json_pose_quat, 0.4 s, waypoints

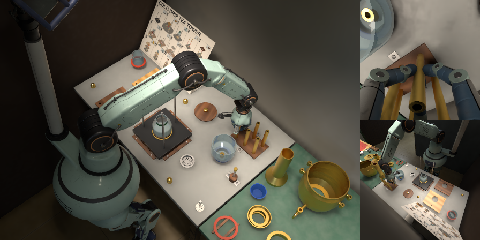R 525 -234 801, 0 0 -100, 93 36 0, 10, tips 0 -14 145, 11 7 145, -10 7 145. Base. Camera -330 -695 2256, 40 39 -83, 70 -71 1
{"arm": {"position": [0.525, -0.234, 0.801], "rotation": [0.001, 0.568, 0.823, -0.001], "gripper": 0.010, "thumb": [0.000, -0.014, 0.145], "index": [0.011, 0.007, 0.145], "middle": [-0.010, 0.007, 0.145]}, "base": [0.000, 0.000, 0.000]}

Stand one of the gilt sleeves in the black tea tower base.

{"arm": {"position": [0.515, -0.218, 0.881], "rotation": [0.003, 0.610, 0.792, -0.001], "gripper": 0.000, "thumb": [0.000, 0.003, 0.136], "index": [-0.009, -0.006, 0.131], "middle": [0.010, -0.006, 0.130]}}
